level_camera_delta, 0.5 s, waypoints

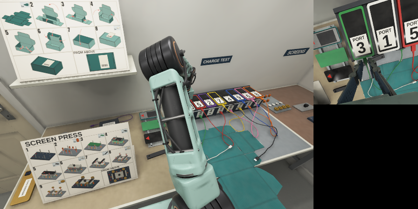R 153 569 580, 0 100 0, 97 0 25, 21. Base. Camera 698, 0 65 76, 100 0 0

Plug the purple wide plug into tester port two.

R458479481514474506500 B500500500
